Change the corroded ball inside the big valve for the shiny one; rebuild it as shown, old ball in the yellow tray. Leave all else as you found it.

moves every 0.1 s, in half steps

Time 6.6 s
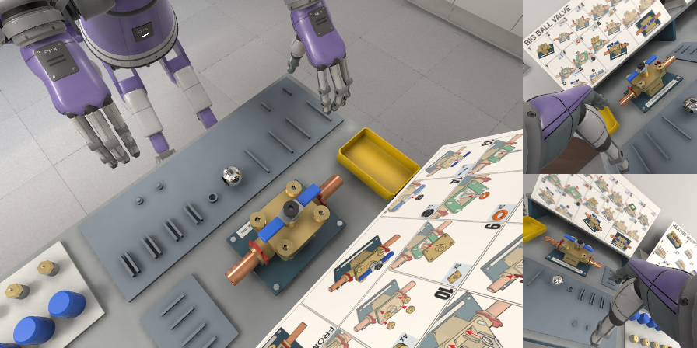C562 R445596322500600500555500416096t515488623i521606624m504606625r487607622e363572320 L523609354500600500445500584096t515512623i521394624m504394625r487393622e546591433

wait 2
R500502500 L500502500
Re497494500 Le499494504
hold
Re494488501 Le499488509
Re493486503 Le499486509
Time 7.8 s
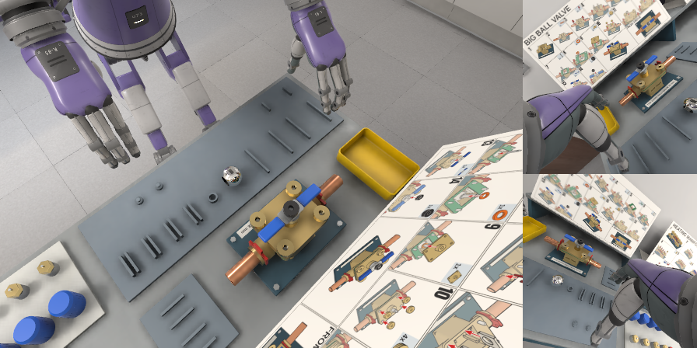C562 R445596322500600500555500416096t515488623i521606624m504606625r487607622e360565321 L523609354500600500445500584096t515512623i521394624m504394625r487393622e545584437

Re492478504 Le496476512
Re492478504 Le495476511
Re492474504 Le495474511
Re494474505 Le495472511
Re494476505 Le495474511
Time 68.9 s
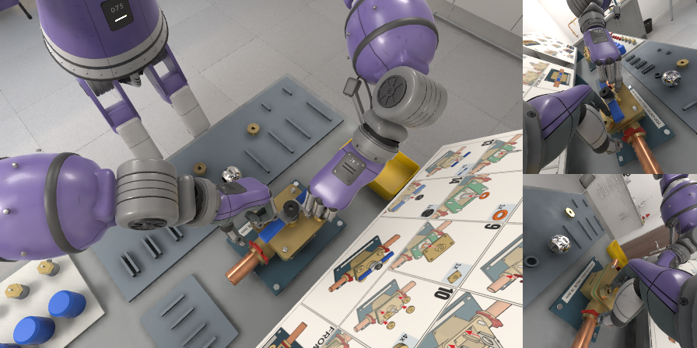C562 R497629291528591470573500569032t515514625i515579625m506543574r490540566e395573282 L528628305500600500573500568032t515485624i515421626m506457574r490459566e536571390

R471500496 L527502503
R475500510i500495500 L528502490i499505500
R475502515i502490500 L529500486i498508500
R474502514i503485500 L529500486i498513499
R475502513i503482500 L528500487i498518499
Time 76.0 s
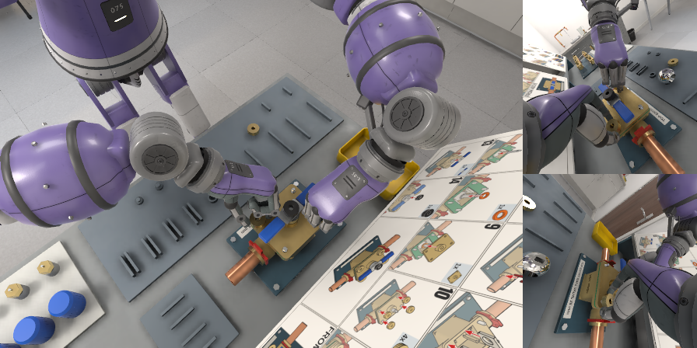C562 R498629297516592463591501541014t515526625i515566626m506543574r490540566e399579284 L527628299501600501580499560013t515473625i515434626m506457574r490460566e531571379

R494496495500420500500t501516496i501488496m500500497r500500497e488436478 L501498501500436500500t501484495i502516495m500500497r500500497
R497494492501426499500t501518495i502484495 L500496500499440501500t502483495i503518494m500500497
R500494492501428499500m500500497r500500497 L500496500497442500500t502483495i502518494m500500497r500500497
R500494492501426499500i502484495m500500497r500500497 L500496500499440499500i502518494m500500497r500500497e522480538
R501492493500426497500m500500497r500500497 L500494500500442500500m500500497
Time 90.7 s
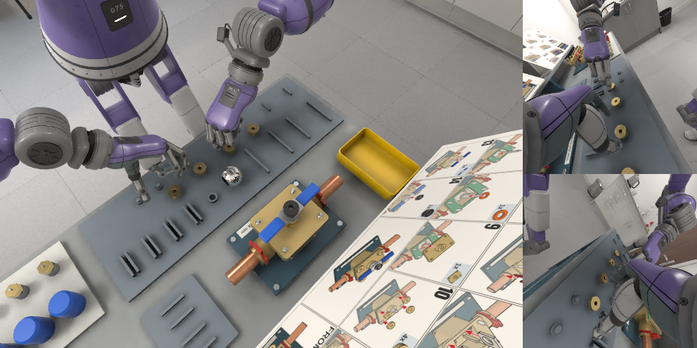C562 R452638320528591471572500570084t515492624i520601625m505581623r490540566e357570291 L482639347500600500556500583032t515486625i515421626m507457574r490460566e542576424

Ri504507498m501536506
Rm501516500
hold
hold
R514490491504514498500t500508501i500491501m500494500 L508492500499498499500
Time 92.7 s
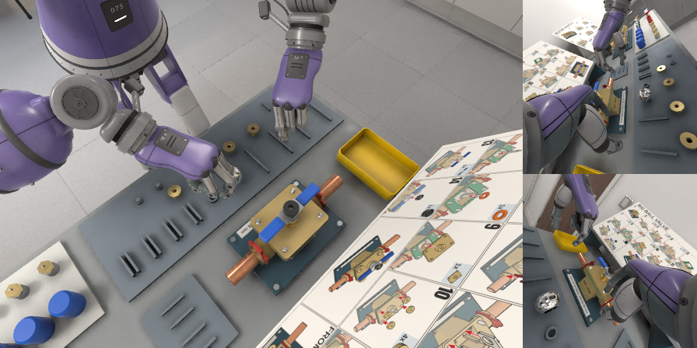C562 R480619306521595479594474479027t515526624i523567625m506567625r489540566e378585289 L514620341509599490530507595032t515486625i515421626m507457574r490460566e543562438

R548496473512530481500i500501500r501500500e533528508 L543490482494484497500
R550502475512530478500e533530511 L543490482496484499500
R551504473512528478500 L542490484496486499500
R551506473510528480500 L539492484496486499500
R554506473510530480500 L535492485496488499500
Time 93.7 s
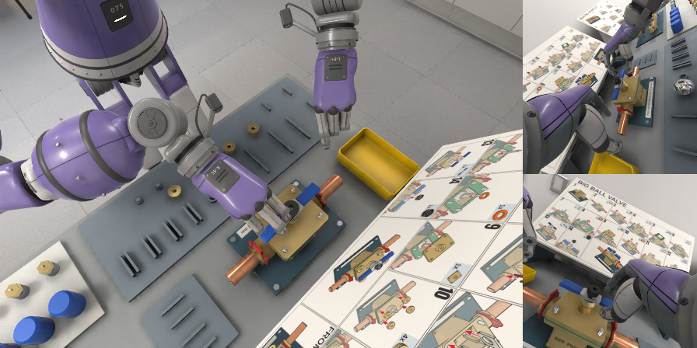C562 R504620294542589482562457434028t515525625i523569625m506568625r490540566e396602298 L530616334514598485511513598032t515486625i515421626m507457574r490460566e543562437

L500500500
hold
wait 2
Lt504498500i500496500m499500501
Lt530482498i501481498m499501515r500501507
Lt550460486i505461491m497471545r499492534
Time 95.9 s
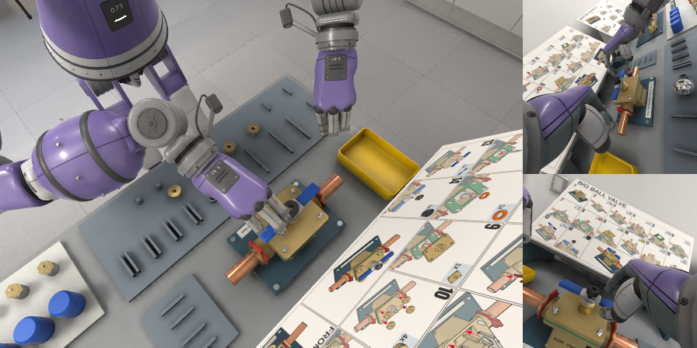C562 R504620294543588481562456434028t515525625i523569625m506568625r490540566e396602298 L530616334514598485511513598000t523454582i517451625m506457576r490460569e543562437

Lt499494503m499499504r499499504
Lt500503507i500503499m499498504r499499504
Lt500507509m499498504r499499504
Lt500507509m500498504r499499504
Lt500505507m500498504r500498504
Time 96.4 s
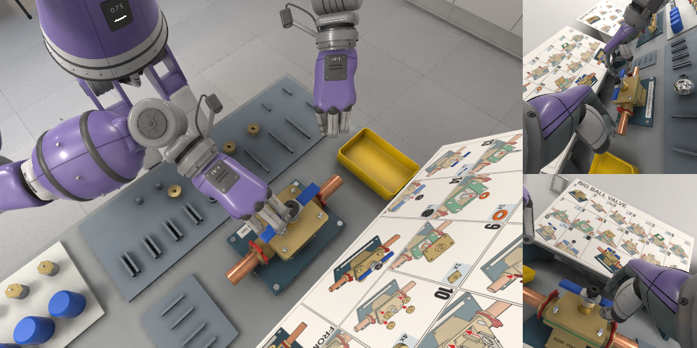C562 R504620294543588481562456434028t515525625i523569625m506568625r490540566e396602298 L530616334514598485511513598000t522458591i517451625m505455583r488459577e543562437

Lt500503507m500498504r500498504
Lt500503506m500498504r500498504
Lt499504506m500497504r500498504
Lt499504506m500497504r500498504
Lt499505506m500497504r500498504
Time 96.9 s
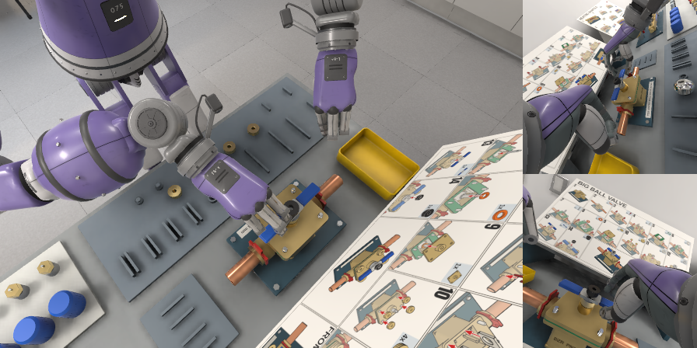C562 R504620294543588481562456434028t515525625i523569625m506568625r490540566e396602298 L530616334514598485511513598000t521463601i517453624m505451590r488456583e543562437

Lt499505506m500497504r500497504
R501504499500498500500 Lt499505506m500497504r500497504
R507512495500496500500 Lt499504505m500497504r500497504
R511520494500494500500 Lt501504505m500496504r500497504
R512524495 Lt503504505m500496504r500497504
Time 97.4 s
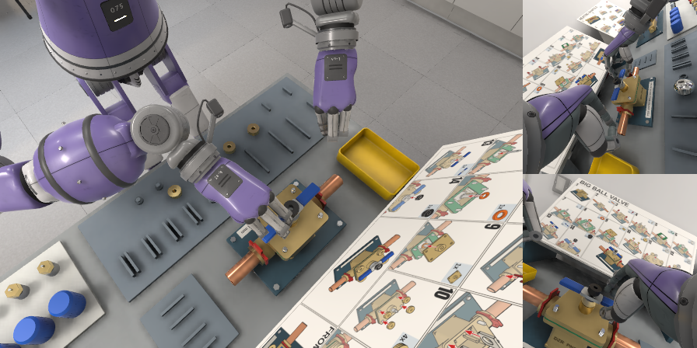C562 R505622293543588483563456436028t515525625i523569625m506568625r490540566e396602298 L530616334514598485511513598006t520470610i517453624m505446596r488451590e543562437

R512526495e506502503 Lt503504505m500496504r500497504
R511526497 Lt501504505m500496504r500496504
R511520497 Lt497504504m500496504r500496504
R508516497 Lt496505504m500496503r500496504
R506510497 Lt496506504m500495503r500496503
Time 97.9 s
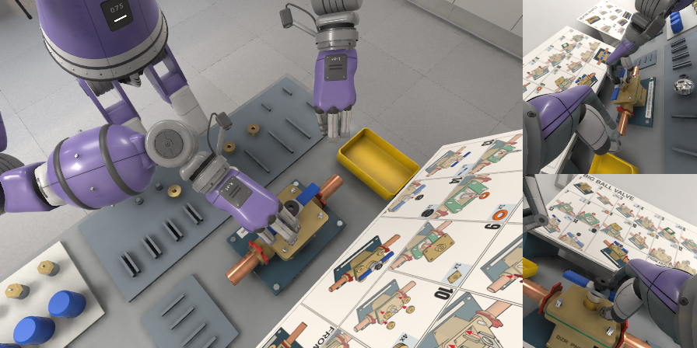C562 R508628292543588483564456436028t515526624i523569625m506568625r490540566e398603299 L530616334514598485511513598016t520477617i517453624m505440603r488446597e543562437

R501510499 Lt498506503m500495503r500496503
Lt498507503m500495503r500495503
R501508499 Lt499507503m500495503r500495503
Rt500496500 Lt499506502m500495503r500495503
Rt500495501 Lt499506502m500495503r500495503
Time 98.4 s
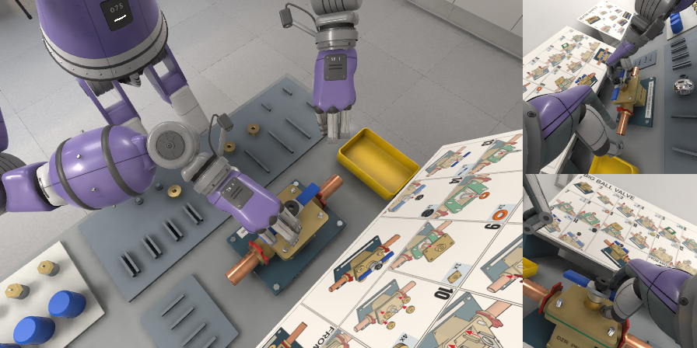C562 R509628292544588483564456436025t515528624i523569625m506568625r490540566e398603299 L529617334514598485511513598031t517488622i517453624m505432608r488438601e543562437

Lt499506502m500494503r500495503
Rt500501501i500495500m500495500 Lt499506502m500494502r500495503
Rt500502501 Lt499504501m500494502r500495502
Rt500503500i500495500m500495500 Lt500504500m499494502r500494502
Rt499503500i500495500m500495500 Lt500504500m499494502r500495502
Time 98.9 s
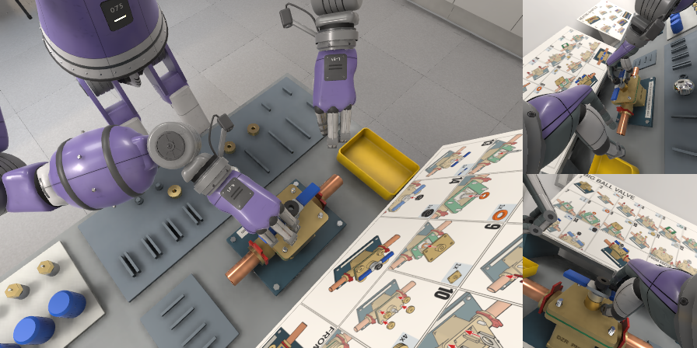C562 R509628292543588483564456436017t516532624i524564625m506564625r490540566e398603299 L530617334514598485511513598043t516496625i517453624m505422612r488430606e543562437

Rt499502500i500495500m500495500 Lt500504500m500495502
Rt499502501i500495500m500495500 Lt499504500m500496502r500498502
Rt500502501i500495500m500495500
Rt500503500i500495500m500495500 Lm500498502r500498502
Rt500505500i500494500m500495500 Lm500498502
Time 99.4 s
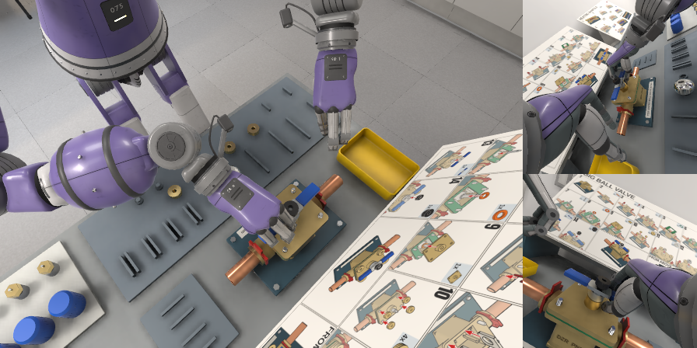C562 R509629292543588483564456436007t515535625i524557626m506556625r490540566e398603299 L530616334514598485511513598052t515501625i517453624m504416614r488426608e543562437

Rt500505500i500499500m500495500 Lr500498502
Rt500501500i499497499m500499500 Lm500498501
Rt502517493i497488495m499493496r500500499 Lm500498501r500498502
Rt504532483i496480491m499487491r500500497 Lm500498501
Rt506540475i495476488m499483488 Lm500498501r500498502
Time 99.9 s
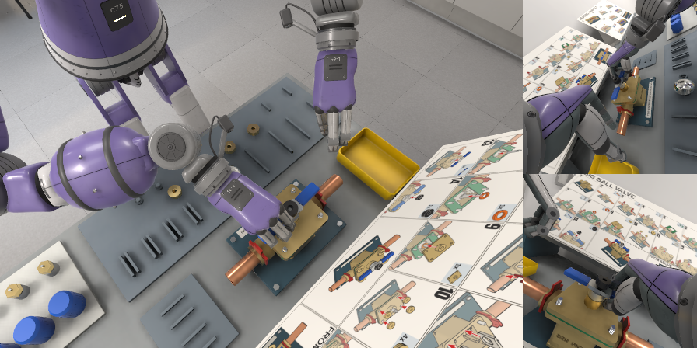C562 R509629292543589483564457436000t516542623i526554625m505547622r490541564e398603300 L530617334514598485511513598054t515501625i517453624m504413617r488423612e543562437

R501498501501492499500t505535478r500500497 Lm500498501
R503496500501476499500t504531481m500491494r500500497 Lm500498501r500498501
R507494495500464500500t504529483i494476488r500501498 Lm500499501r500498501
R508494494500462500500m500493496r500501498 Lm500499501r500498501
R508496494501462499500 Lm500499501r500498501
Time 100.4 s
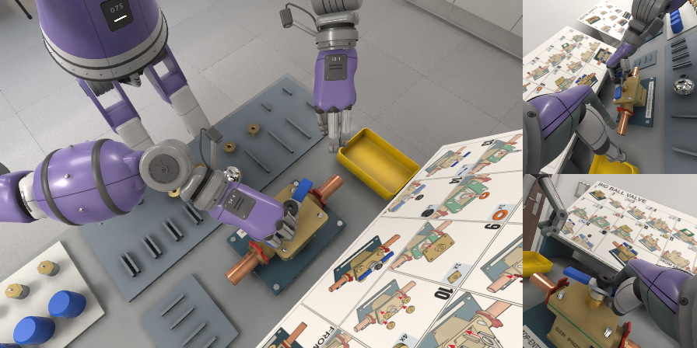C562 R510630291545589492576457452000t516546621i523554625m505543619r490543559e395598295 L530616334514598485511513598055t515501625i517453624m504410619r488420614e543562437

R507496495501462499500t504530482r499501498 Lm500498501r500498501
R508496497501462499500 Lm500498501r500499501
R508496497501462499500 Lm500498501r500499501
R507498498503460500500 Lm500498501r500499501
R509498502503460500500 Lm500498501r500498501
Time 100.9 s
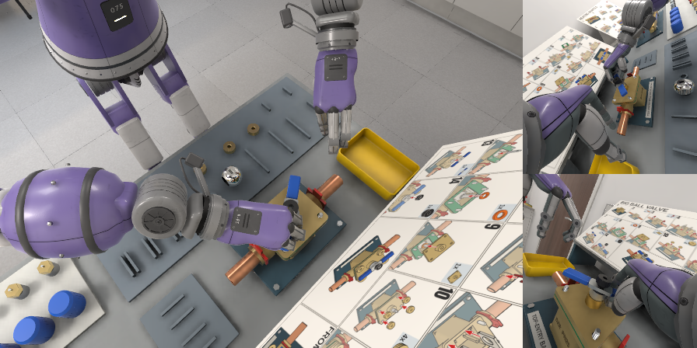C562 R513630291546588509588456481000t516546620i523554625m505543619r489544557e396582285 L530616334514598485511513598056t515501625i517453624m504407620r488417615e543562437

R510498504503464500500t504529483i495476487m500493495r500499499 Lm500498501r500498501
R507498498501472501500 Lm500498501r500498501
R504496496500474500500
R504496496500470500500e577414507 Lm500498501r500498501
R507496495501466501500
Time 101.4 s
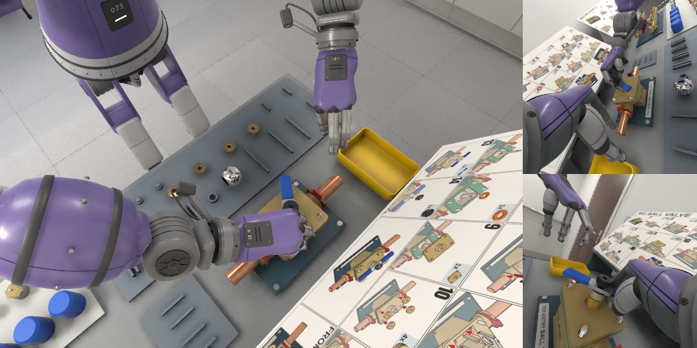C562 R515630291542588521589455507000t516546620i523553624m505542619r489543556e415554281 L530617334514598485511513598058t515501625i517453624m504404622r488415617e543562437

R507496498500462503500e566472519 Lm500498501r500498501
R507496501500462503500 Lm500498501
R507496504501462501500t503528484e548510522 Lr500498501
R507496504501462501500e545526522 Lm500498501
R507496504501462501500e545536525 Lm500498501r500498501
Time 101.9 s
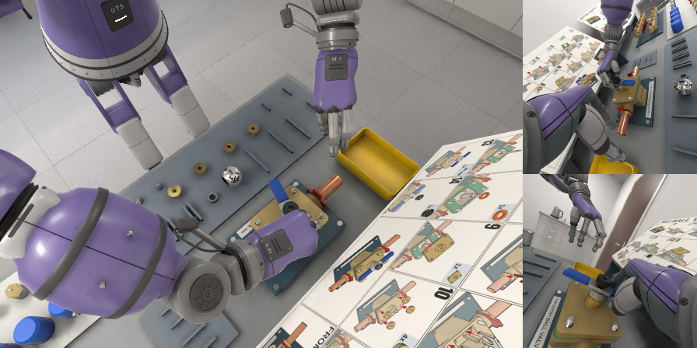C562 R517630292532588534582456537000t516546620i523553624m505542619r489543556e430554286 L530616334514598485511513598060t515501625i517453624m504401623r488411618e543562437

R507496504501462501500e550546531 Lm500498501r500498501
Re522532517 Lm500498501r500498501
R496496499501504501500 Lm500498501r500498501
R493496496501518501500e459490477 Lm500497501r500498501
R493496496500520500500e453492477 Lm500497500r500498501
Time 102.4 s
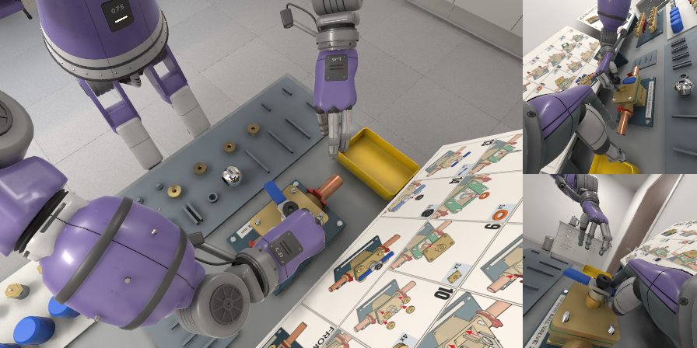C562 R517630293527589537578457545000t516546620i523553624m505542619r489543556e432559288 L530616334514598485511513598062t515501625i517453624m504397625r488408620e543562437

R494496497500516500500e464496483 Lm500497500r500498501
Lr500497500
Lr500497500
Rt502527485 Lm500499500r500497500
hold
R497492500 Lr500498501
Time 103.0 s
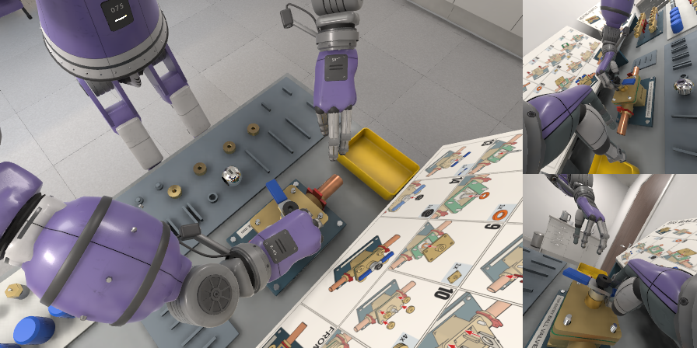C562 R517630292530589535581457540000t516546620i523553624m505542619r489543556e427559286 L530617334514598485511513598063t515501625i517453624m504394625r488403621e543562437

R499488499
R499482499 Lr500498500
R499476499e487494494 Lr500497500
R499472499
R497464497
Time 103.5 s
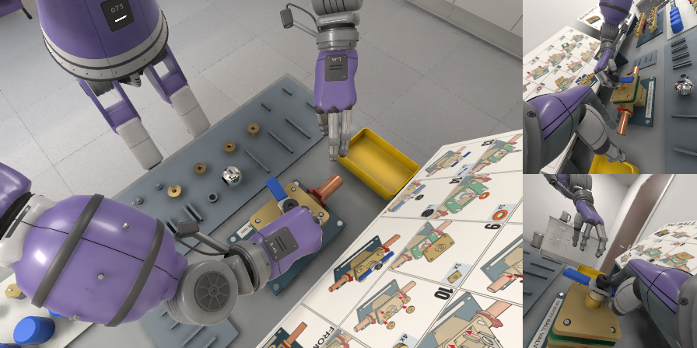C562 R517627292530589535581457540000t516546621i523553624m505542619r489543556e426557285 L530617334514598485511513598063t515501625i517453624m504394625r488399621e543562437

R499456499 Lr500498500
R499456499
R500458503 Lr500498500
R500462500 Lr500498500
R499474501
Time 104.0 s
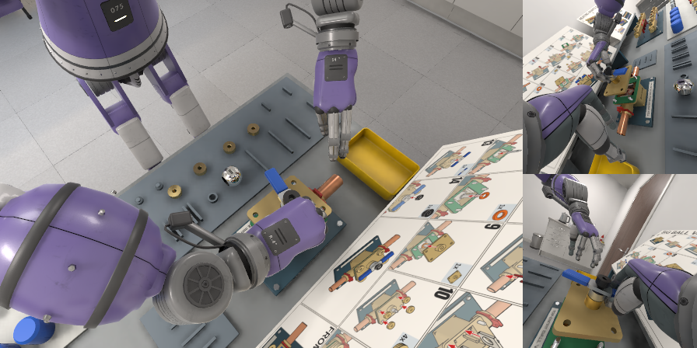C562 R517617292530589535581457540000t516546621i523553624m505542619r489543556e423551283 L530617334514598485511513598063t515501625i517453624m504394625r488396622e543562437

R499488501 Lr500498500
Lr500498500
Rt501527486m500493495
Lr500499500
hold
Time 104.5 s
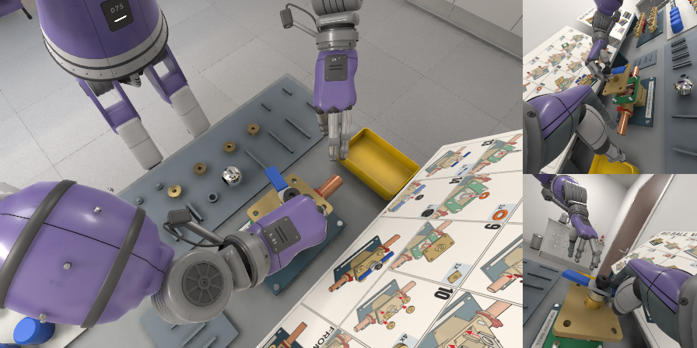C562 R517616292530589535581457540000t515546621i523553624m505542619r489543556e423550283 L530617334514598485511513598063t515501625i517453624m504394625r488394621e543562437

R500494500503500503500
R499492501
hold
hold
hold
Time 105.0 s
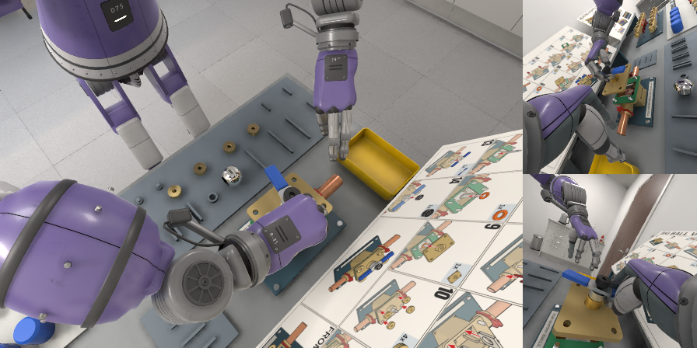C562 R517616292530589536581457539000t515546621i523553624m505542619r489543556e423550284 L530617334514598485511513598063t515501625i517453624m504394625r488393621e543562437

R480496490
R459496479
R436496467e444502482
R423494460e434502481 L497500497500498500500
R414496455e431500484 L493500481500490503500
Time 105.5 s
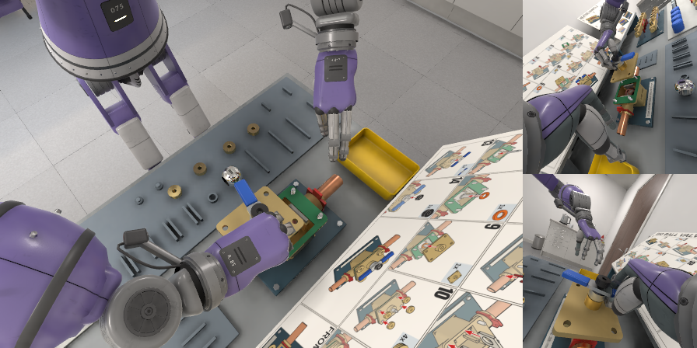C562 R503616285530589535581457539000t515546621i523553624m505542619r489543556e412550280 L529617334514598486510513599063t515501625i517453624m504394625r488393621e543562437

R416496456e430504488 L489502458502482504500
R413496454e433504491 L484504437502474507500
R416498456e442500496 L479506425503470508500
R421496459e450496498 L477502420502468507500
R432496465t501526486i494476487e457500499 L479504422502468507500
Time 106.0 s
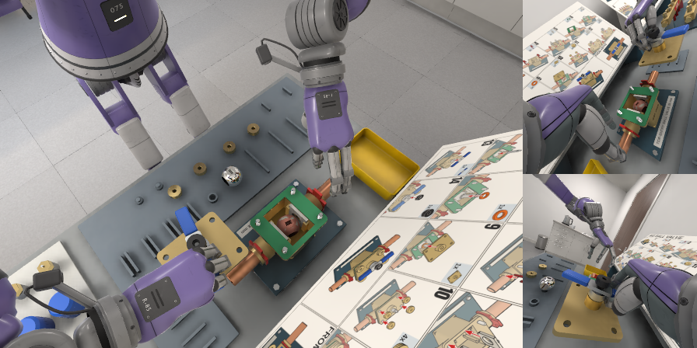C562 R481617273530589535581457539000t515546621i523553624m505542619r489543556e395551279 L524618316510599491484510598063t515501625i517453624m504394625r488393621e544568417

R451496477e469508499 L480506423503468508500
R471494487e477506501 L480504423502468507500
R487496494i494478488e492502500 L479508427502470507500
L480514436502472507500
L479524452502482504500
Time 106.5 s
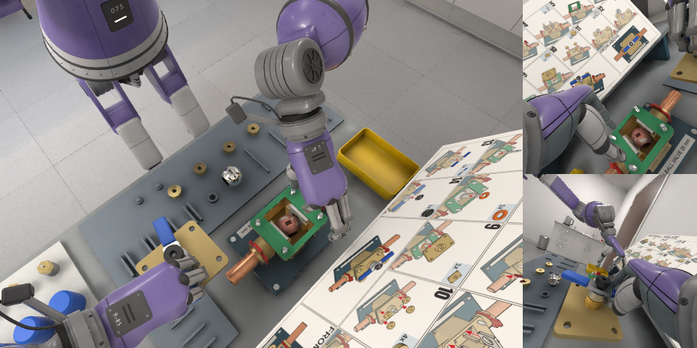C562 R475617271530589536581457540000t515546621i523552624m505542619r489543556e390553279 L519621297504600496457505590063t515501625i517453624m504394625r488393621e537573393

L481532470
L483536482
L487530488e489510488
L493518493
hold
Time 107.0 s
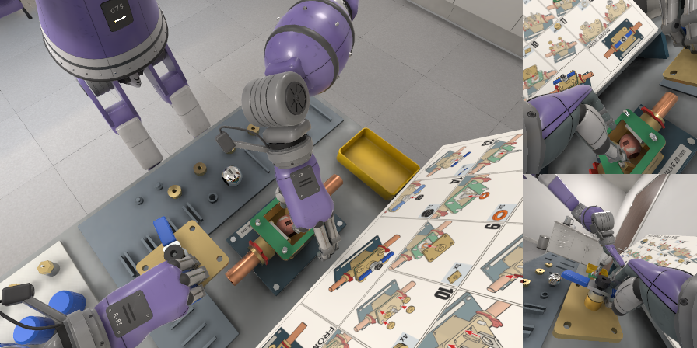C562 R475617271530589536581457539000t515546621i523552624m505542619r489543556e390552279 L515628292504600496456505590063t515501625i517453624m504394625r488393621e533577387

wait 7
L499498501
hold
hold
hold
L500514503
L499528504
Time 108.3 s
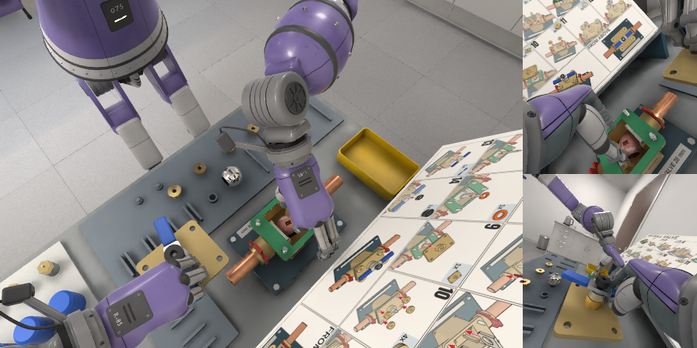C562 R475617271530589536581457539000t515546621i523552624m505542619r489543556e390552279 L515629293504600496456506590063t515501625i517453624m504394625r488393621e533577387

L499538504
L499536501
L499532501
L499526501
L500520500
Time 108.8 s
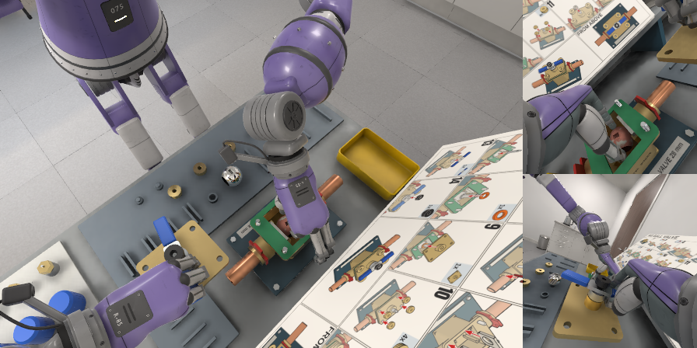C562 R475617271530589536581457539000t515546621i523552624m505542619r489543556e390552279 L515637293504600496456506590063t515501625i517453624m504394625r488393621e531582388

L499518501
L497514503
L496512504
L496512507
L496510507
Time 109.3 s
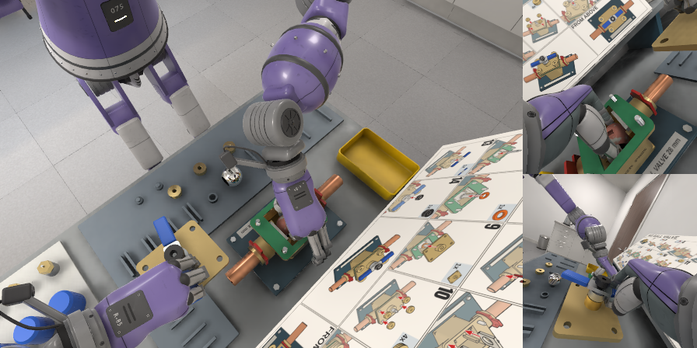C562 R475617271530589536581457539000t515546621i523552624m505542619r489543556e390553279 L515641294504600496456506590063t514500625i517452625m504394625r488393621e530584388

L497508506t501501499
Lt502503499
Lt503504499
Lt503507499
Lt503498499
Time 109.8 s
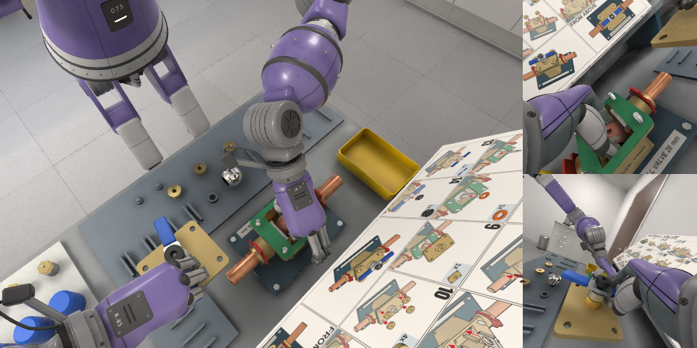C562 R475617271530589536581457539000t515546621i523552624m505542619r489543556e390553279 L515642294504600496456505590060t515498625i517452624m504394625r488393621e530585388

Lt501485500
Lt499486500
Lt497489499
Lt496493499i500502499
Lt497494499
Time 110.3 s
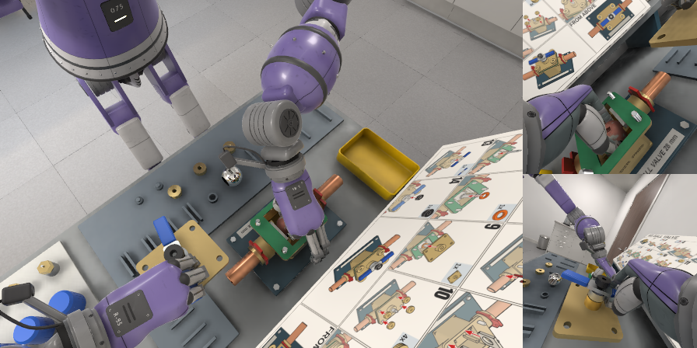C562 R475617271530589536581457539000t515546621i523552624m505542619r489543556e390553279 L514643294504600496456505590051t514488624i517450625m504394625r488393621e530585388

Li501503499
Lt499493500
Lt500493500
Lt501493500
hold
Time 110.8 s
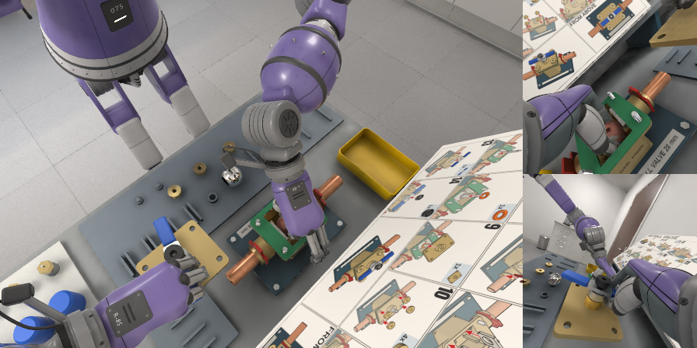C562 R475617271530589536581457539000t515546621i523552624m505542619r489543556e390552279 L515643294504600496456505590051t514488624i518451625m504394625r488393621e530585388

hold
hold
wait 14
L500496500
L500492500
L500488500e506490500
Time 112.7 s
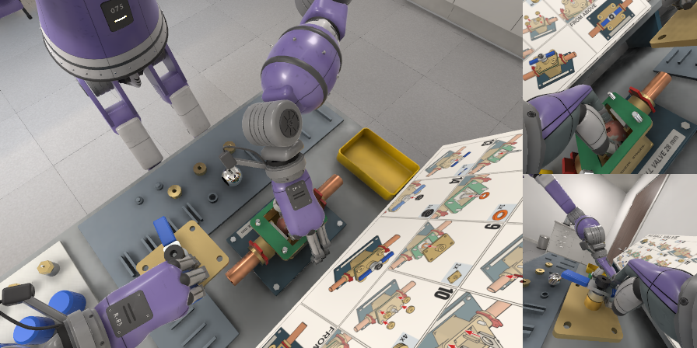C562 R475617271530589536581457539000t515546621i523552624m505542619r489543556e390553279 L515642294504600496456505590051t514488624i518451625m504394625r488393621e530585388

Rt501525487i494477488m500492495 L499486501e506488500
L499484501e506490500
L499478501e504490501
L499474501e506488500
L500470500
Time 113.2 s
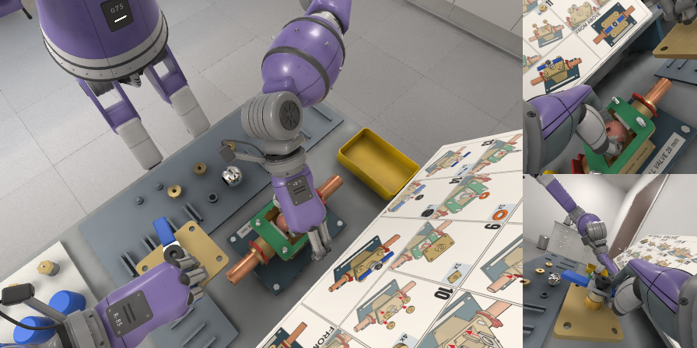C562 R475617271530589536581457539000t515545621i524552624m505542619r489543556e390552279 L515637294504600496456506590051t514488624i518451625m504394625r488393621e531582388

L500466500
L500460500
L501454501
L499454501
L499458501
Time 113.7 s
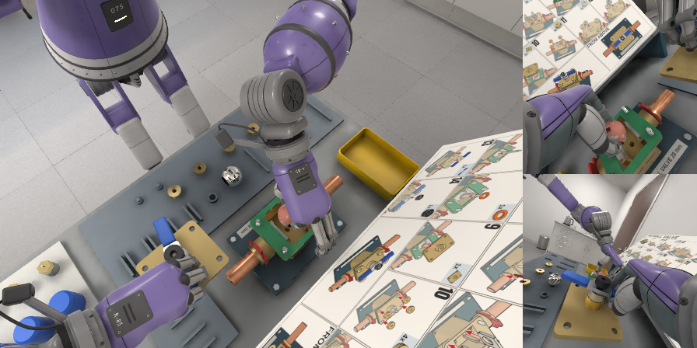C562 R475617271530589536581457539000t515545621i524552624m505542619r489543556e390553279 L515627294504600496456506590051t514488624i518451625m504394625r488393621e533577388

L499468501
L499480501
L500490500
Lt501494500
Lt501493499
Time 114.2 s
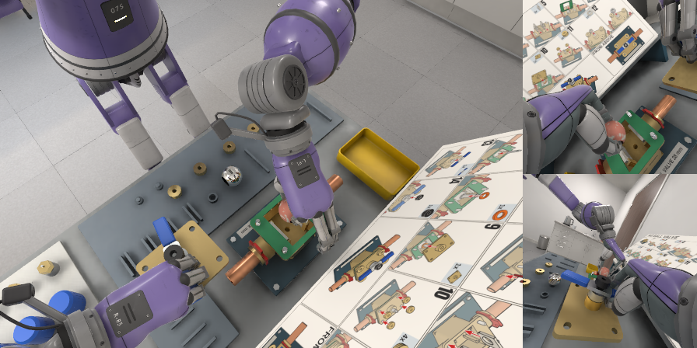C562 R475617271530589536581457539000t515545621i524552624m505542619r489543556e390553279 L515623294504600496456506590050t514487624i518451625m504394625r488393621e534576388

L502498504t502492499
L517498518500496500500t502493499e511492518
L537496536500494500500i500503499e520490537
L558494555499490501500t500495500e527492559
L573494568499488501500e528492576
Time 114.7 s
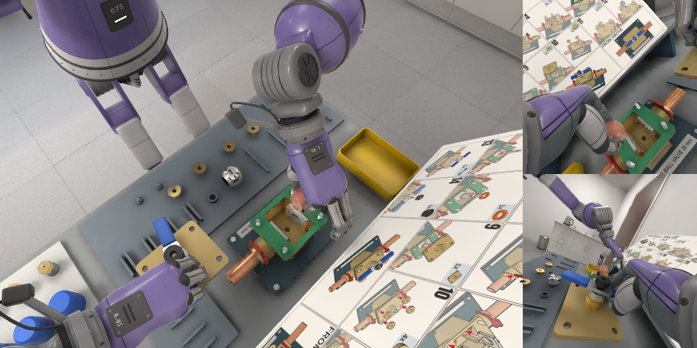C562 R475617271530589536581457539000t515545621i524552624m505542619r489543556e390553279 L520622299504600496454506588047t515484623i517451625m504394625r488393621e538574395

L582494576500486500500e527488584
L583496578500486500500e523484585
L580504575500490500500e517486583
L576510571500494500500e510488579
L574520570501496501500e505490575
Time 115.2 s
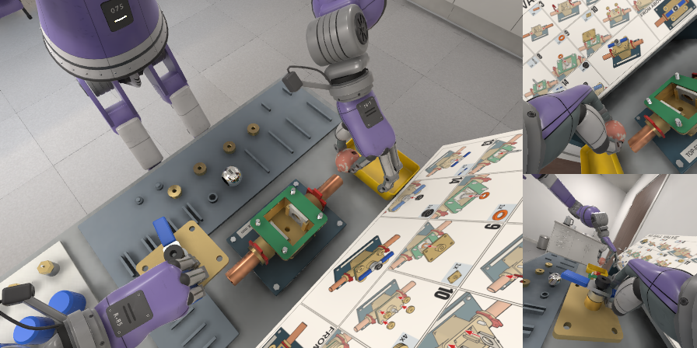C562 R475617271530589536581457539000t515545621i524552624m505542619r489543556e390553279 L541622318505600495444506583047t515484624i517451625m504394625r488393621e543571417

L572524567e501490568
L567528563e499492561
L561526558e497492554
L546520544e496494537
L531510528e497494524
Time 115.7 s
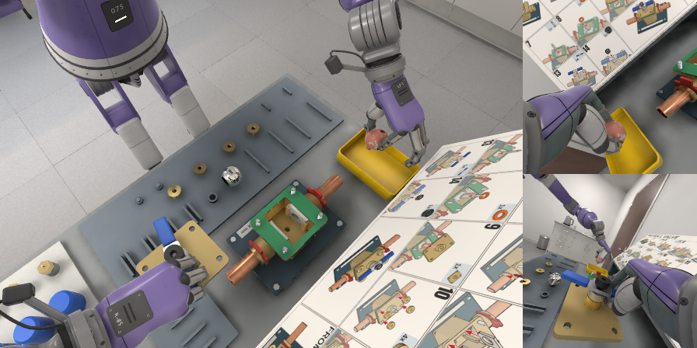C562 R475617271530589536581457539000t515545621i524552624m505542619r489543556e390552279 L559630335504600496443506582047t515484624i517451625m504394625r488393621e543569432

L515506513
hold
hold
hold
hold
L501522501
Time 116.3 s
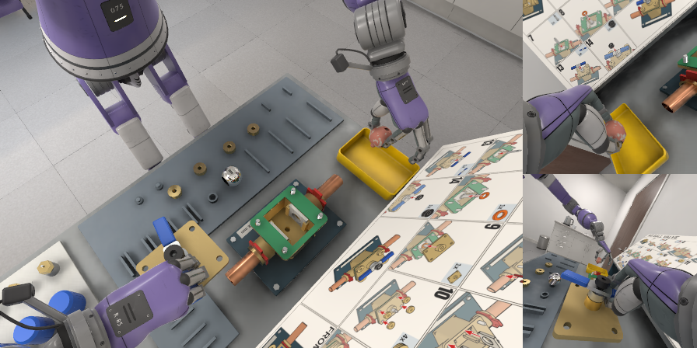C562 R475617271530589536581457539000t515545621i524552624m505542619r489543556e390552279 L562631337504600496443506582047t515484624i517451625m504394625r488393621e543569434

L501546501
L499556501
L499550501
L499540501
L499528501
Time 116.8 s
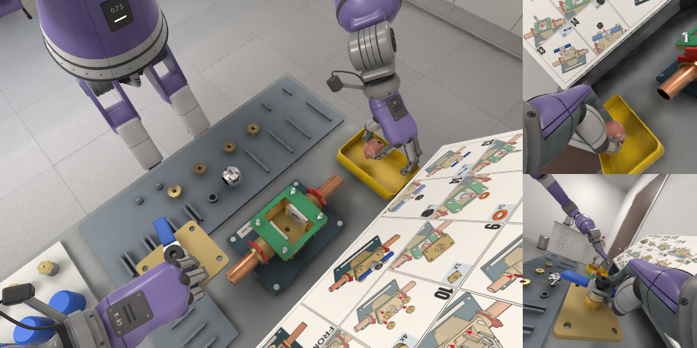C562 R475617271530589536581457539000t515545621i524552624m505542619r489543556e390552279 L562644337504600496443505582047t515484624i517451625m504394625r488393621e541574432

L500514500
hold
L499498501
hold
Lt501509500i500499500
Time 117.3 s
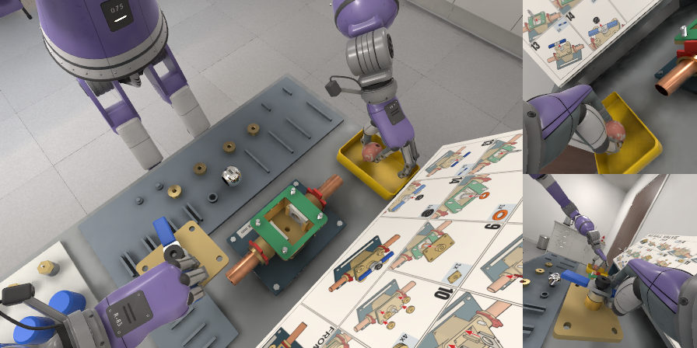C562 R475617271530589536581457539000t515545621i524552624m505542619r489543556e390552279 L562645337504600496443506582047t515484624i517451625m504394625r488393621e541575431

Lt503521500i500499500
Lt505524500i500501500
Lt505520498i500499500
Lt500508499
L500502500t496497500
